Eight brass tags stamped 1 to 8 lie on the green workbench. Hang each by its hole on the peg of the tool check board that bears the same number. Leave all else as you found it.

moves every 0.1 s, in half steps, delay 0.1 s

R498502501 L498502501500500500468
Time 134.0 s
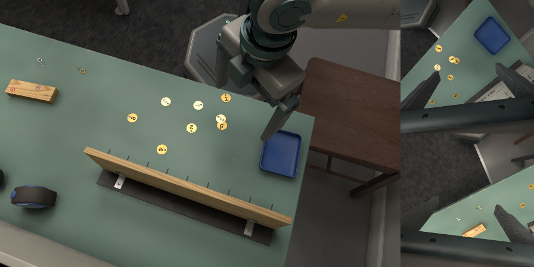C567 R434604386500600500557500418128e427550471 L527620311500600500558500418128e607565329

L487504505500494500500
L471508508500486500460
L442526514499472498469
L416552521499458498460
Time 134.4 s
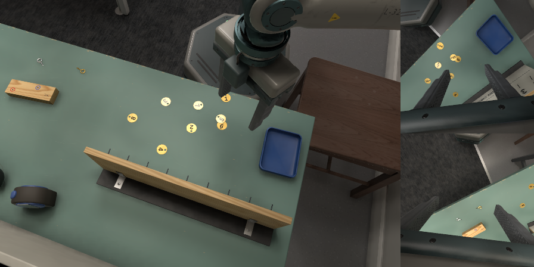C567 R434604386500600500557500418128e427550471 L524621312499600500562500422066e606564329

R494504501 L403582525500448500468
L403604525500444500500e421504487
L421610521501446502500e435514488
L441606517501452502500e450522490
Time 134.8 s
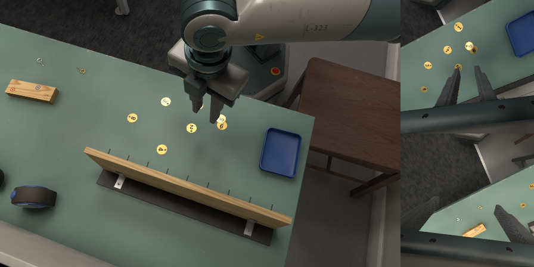C567 R434604386500600500557500418128e427550471 L507636316501600500584499445033e591563326

L464588509499464503500e469526491
L480564506499478503500
L492536502499488503500
R498502501 L496516502
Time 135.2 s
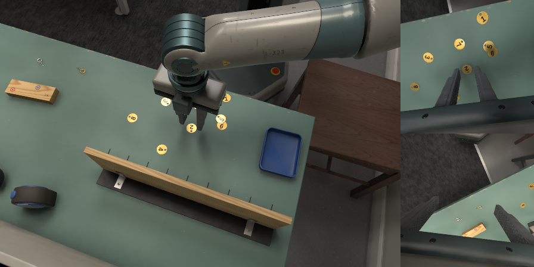C567 R434604386500600500557500418128e427550471 L501650318500600500593500464033e582565325

L498506501
R498502501
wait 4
L496502500
hold
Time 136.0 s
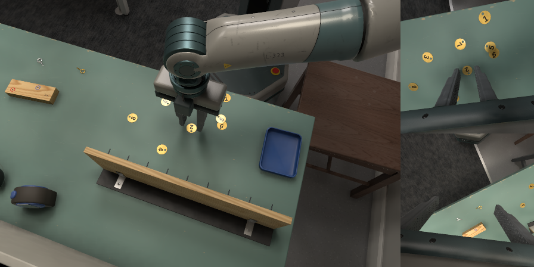C567 R434604386500600500557500418128e427550471 L501651318499600500594500465033e583566325

hold
L496502502
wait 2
L497514499500500496500e498516496
L497526499e499530494
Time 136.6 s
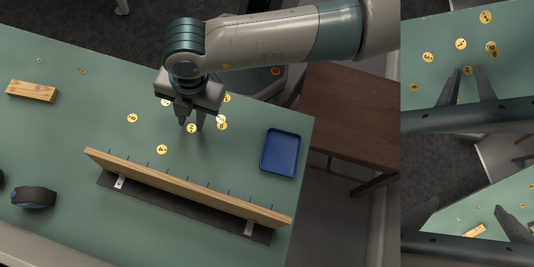C567 R434604386500600500557500418128e427550471 L501652318500600500594500465033e582566325

L497532499e499532494
L497526499499500498500
hold
L498512501500500500489
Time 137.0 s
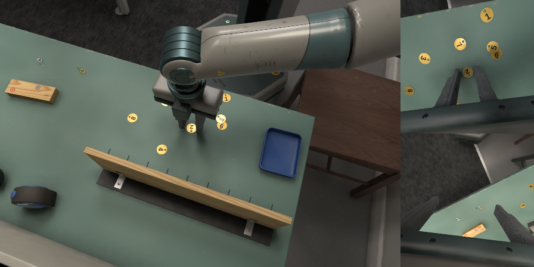C567 R434604386500600500557500418128e427550471 L501655318501600500594499465033e581570324

hold
hold
hold
hold
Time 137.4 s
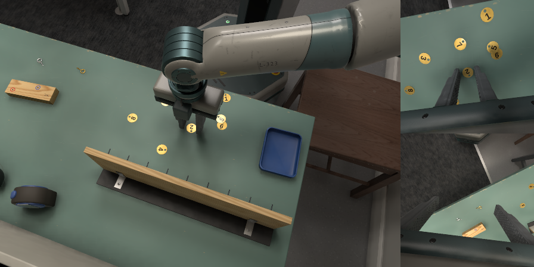C567 R434604386500600500557500418128e427551471 L501656318500600500594500465033e581570324

hold
hold
hold
L500504500497500499500
L497498499495502503500
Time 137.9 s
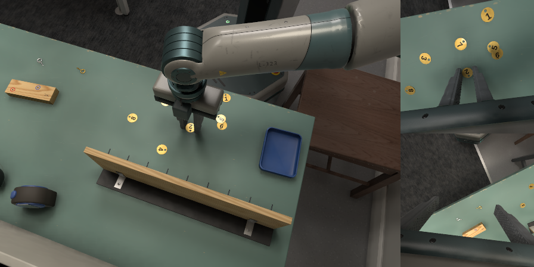C567 R434604387500600500557500418128e427551471 L501656318500600500594500465024e581570324

L495482496485504506500
L492468493475504508500
L486458491467506510500
L482456487461506511500
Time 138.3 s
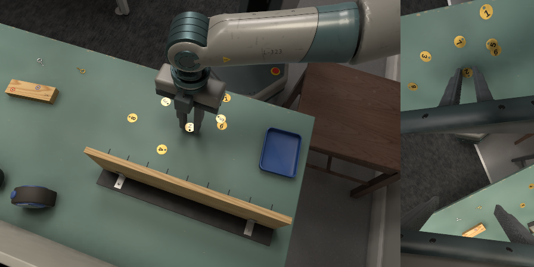C567 R434604386500600500557500418128e427551471 L500652317496599489593500463024e584569324

L479460481461506511500
L475462477461506511500
L473466473461506511500
L470468473458506510500e498492501
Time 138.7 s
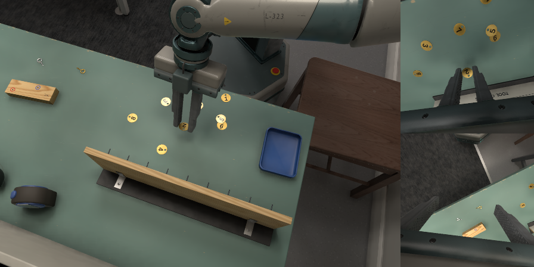C567 R434604386500600500557500418128e427550471 L497644313488593465592497460024e585566325

L470470473458506510500e494492501
L469472471458506510500
L470476468460506509500e494514496
L469478466460506509500e492532493
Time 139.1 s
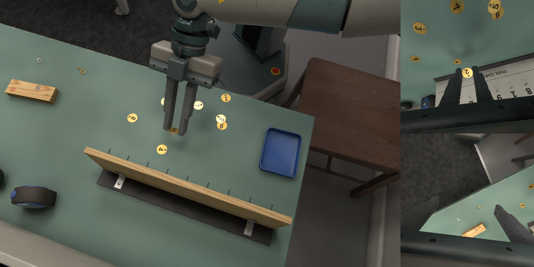C567 R434604386500600500557500418128e427550471 L492638308480580443590492458024e583564325

L468482465458506510500e487532493
L467484463458506510500
L469488462457506509500
L472490463459504508500e487534493
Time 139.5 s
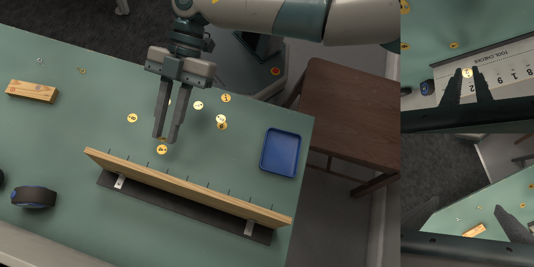C567 R434604386500600500557500418128e427550471 L486635301474561425590487458024e579568324

L475494465463504508500e494544492
L479498468471502506500e496542493
L485500476482502505500
L490502485490500503500
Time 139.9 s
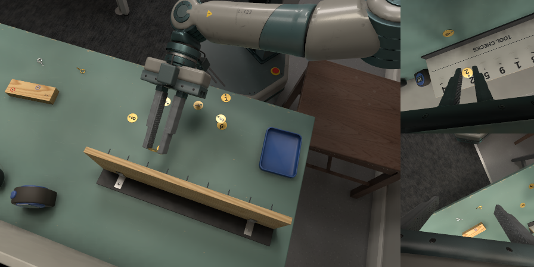C567 R434604386500600500557500418128e427550471 L482634295470543415589481459024e575574323

hold
hold
hold
L496504493
L493506486
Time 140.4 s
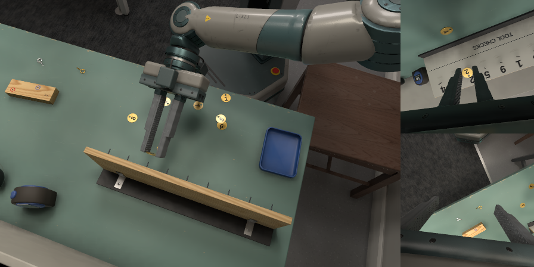C567 R434604386500600500557500418128e427550471 L482634293470540414590481460024e574576323

L492506484
L492506488
L493504490
L493504490
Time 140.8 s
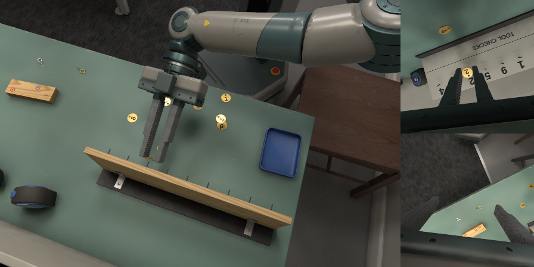C567 R434604386500600500557500418128e427550471 L481635291470540414590481460024e574576323

L494502488
L493504486
L494504488
L493504490
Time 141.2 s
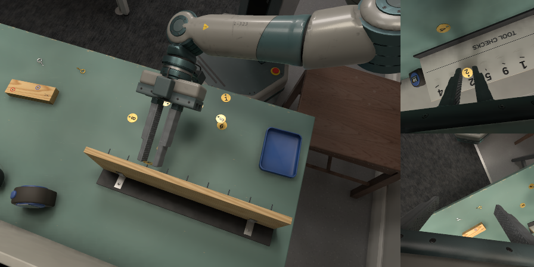C567 R434604386500600500557500418128e427550471 L480635288470540414590481460024e574577323

L495502494
hold
hold
hold
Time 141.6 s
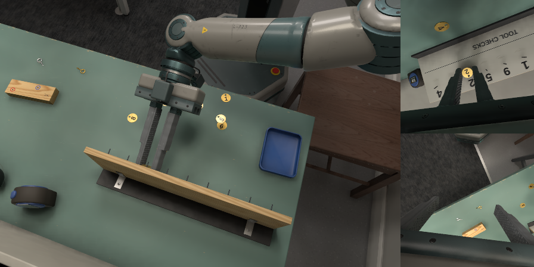C567 R434604386500600500557500418128e427550471 L480635287470540414590481460024e574577323

L498502501500500500506
hold
hold
hold
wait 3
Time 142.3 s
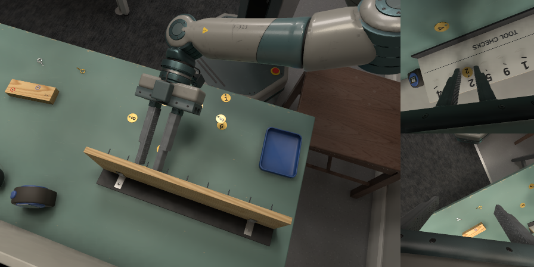C567 R434604386500600500557500418128e427550471 L480635287470540414590481460030e574577323

hold
L498500505
L502498513
L510496529502500499500e512494501
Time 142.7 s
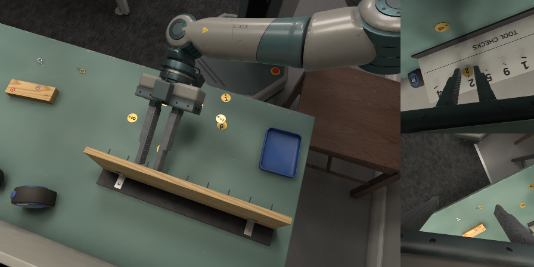C567 R434604386500600500557500418128e427550471 L480635287470540414590481460030e574577323

L521494550508500498500e519492502
L538496575521498498500e535486502
L560502595543494496500e558482504
L578510604557490493503e579480505
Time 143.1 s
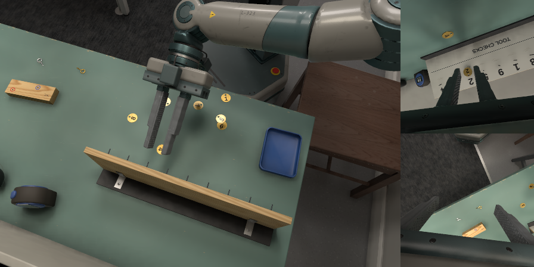C567 R434604386500600500557500418128e427550471 L485634297471548417590484459030e576575323

L586516606568486492500e582488507
L590524605573484489500e588494509
L591530604574482487500e588502509
L593536603575482484500e584510511
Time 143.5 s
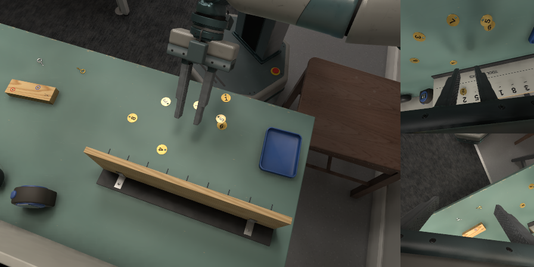C567 R434604386500600500557500418128e427550471 L501637316479578442593496462033e589572324

L591544599575480484500
L582550590570480484500
L570554574565480482500
L550552553552484482500
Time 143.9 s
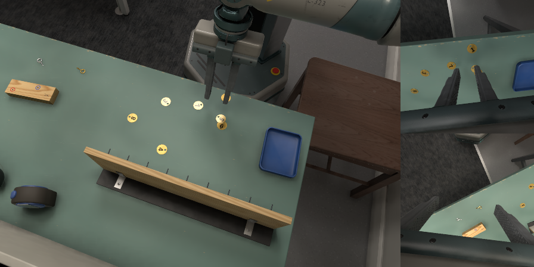C567 R434604386500600500557500418128e427551471 L518645333492598479596502473033e602574326

L527544531535488489500
L512530514519494493500
L503516505
hold
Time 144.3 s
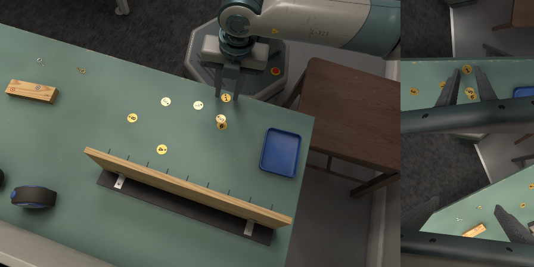C567 R434604386500600500557500418128e427551471 L523652339500600500598500480033e605578326

hold
hold
L496510502499500503500
L496520502500500504500
L498524501
